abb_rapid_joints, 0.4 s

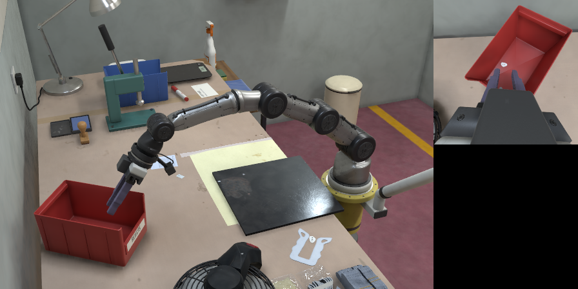R joints -6 48 5 44 -1 46 12, 734 69 126, 59 5 -80, -8 -99 -12, 27. Camera 772 1074 900, -25 -81 -53, -95 31 -2
MoveAbsJ [-5.5,48.4,5.4,43.7,-0.6,46.1,12.4], vmax, fine, tool0;
g_MoveTo 26.7;

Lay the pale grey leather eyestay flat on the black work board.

MoveAbsJ [-8.9,36.1,6.8,54.2,-2.7,52.9,23.9], vmax, fine, tool0;
